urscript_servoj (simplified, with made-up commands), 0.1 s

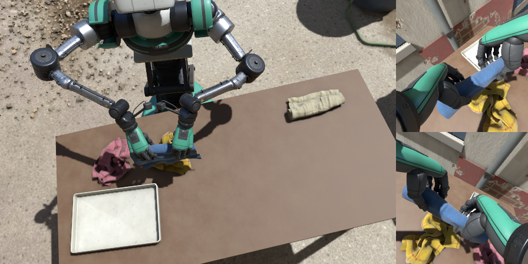R joints 116 42 -111 105 71 -45 70, 567 -46 973, 0 27 -96, 98 17 5, 32, tips 17 20 125, 21 68 126, 4 66 126, -12 62 122, -27 61 110. L joints 73 37 -58 103 53 -73 52, 572 46 973, -1 -25 -97, -98 18 -4, 37, tips 16 -15 125, 20 -68 126, 4 -66 126, -12 -63 122, -28 -60 109. Torso joints 229. Base. Camera 1057 182 2154, -42 -3 -91, 8 99 -7
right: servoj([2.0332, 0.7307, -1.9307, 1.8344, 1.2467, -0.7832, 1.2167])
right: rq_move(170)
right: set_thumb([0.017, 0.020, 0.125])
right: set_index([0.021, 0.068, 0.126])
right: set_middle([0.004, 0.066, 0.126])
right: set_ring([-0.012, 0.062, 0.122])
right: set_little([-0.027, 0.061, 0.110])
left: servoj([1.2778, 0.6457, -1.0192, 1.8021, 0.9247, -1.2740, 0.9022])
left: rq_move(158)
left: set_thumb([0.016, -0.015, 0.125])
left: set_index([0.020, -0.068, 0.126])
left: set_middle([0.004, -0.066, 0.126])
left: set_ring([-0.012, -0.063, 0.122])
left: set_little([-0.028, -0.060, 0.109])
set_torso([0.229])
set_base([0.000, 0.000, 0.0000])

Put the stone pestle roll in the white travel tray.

right: servoj([2.0346, 0.7293, -1.9303, 1.8349, 1.2464, -0.7861, 1.2183])
right: rq_move(209)
right: set_thumb([0.018, 0.050, 0.116])
right: set_index([0.020, 0.053, 0.121])
right: set_middle([0.004, 0.057, 0.123])
right: set_ring([-0.012, 0.058, 0.120])
left: servoj([1.2784, 0.6475, -1.0179, 1.8032, 0.9261, -1.2758, 0.9022])
left: rq_move(196)
left: set_thumb([0.017, -0.047, 0.117])
left: set_index([0.020, -0.051, 0.121])
left: set_middle([0.004, -0.056, 0.123])
left: set_ring([-0.012, -0.058, 0.121])
set_base([0.001, -0.008, 0.0015])
